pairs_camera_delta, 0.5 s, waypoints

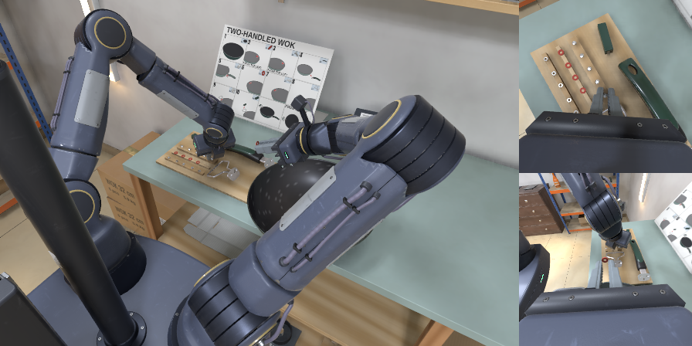R 8 -64 884, -75 6 66, 52 -57 63, 10. L -147 -55 1119, -20 35 92, 92 -27 30, 8. Base. Camera 746, 0 -74 -67

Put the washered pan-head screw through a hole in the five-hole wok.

R: position x=+0 y=+0 z=+0 grip=-2 | L: position x=+5 y=-31 z=-38 rotation rx=-3.7 ry=+2.5 rz=-4.9 grip=-1 | base forward=+0 left=+0 turn_left=+0.0
